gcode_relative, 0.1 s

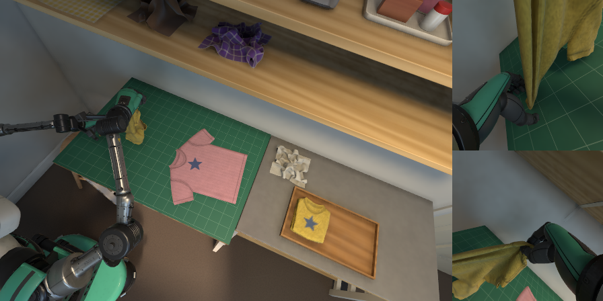R 732 -156 321, 45 17 -88, 82 30 48, 0, tips 25 48 122, 16 61 126, 5 50 121, -12 52 122, -27 55 109. L 683 67 30, 0 -1 -100, -100 0 0, 64, tips 15 -8 124, 21 -86 125, 4 -86 125, -13 -87 122, -27 -89 109. Base. Camera 325 -625 1007, 48 9 -87, 39 -91 12

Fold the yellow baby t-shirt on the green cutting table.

T2 G91 G1 X0.0 Y0.0 Z0.0 A0.0 B0.0 C0.0 S63.8
